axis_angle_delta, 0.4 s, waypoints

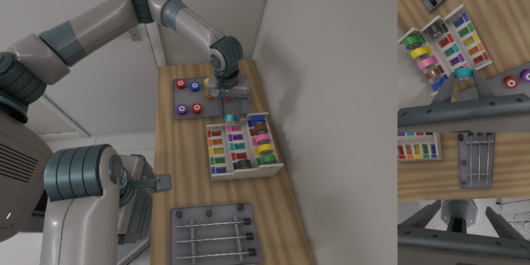R 442 -5 1061, 0 0 -100, 0 -100 0, 128. L 654 345 953, 16 -10 -98, -97 18 -18, 48. Base. Camera 600 -58 1556, -8 47 -88, 99 11 -3

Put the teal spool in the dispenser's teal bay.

right position: 0.0 0.0 0.0; rotation: 0.89 -0.44 -0.06 0.1
left position: 3.4 -5.9 -0.9; rotation: -0.88 0.24 0.42 25.9; gripper: 4.5
